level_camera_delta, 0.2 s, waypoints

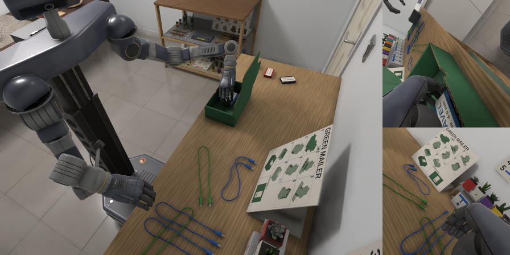R -191 679 282, 14 99 -1, 99 -14 -6, 42, tips 15 18 124, 21 75 125, 4 75 125, -12 76 122, -27 77 110. L 152 814 869, 26 96 -14, 48 0 88, 91, tips 15 10 124, 21 -95 125, 4 -96 125, -13 -90 122, -27 -90 109. Base. Camera 848, -4 77 63, 100 5 0

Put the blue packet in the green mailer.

R500500500500500500499t500500500i500500500r500499500l500500500 L500511500500500500485t499485503i500509501m500506500r500500500l500499499 B500500500
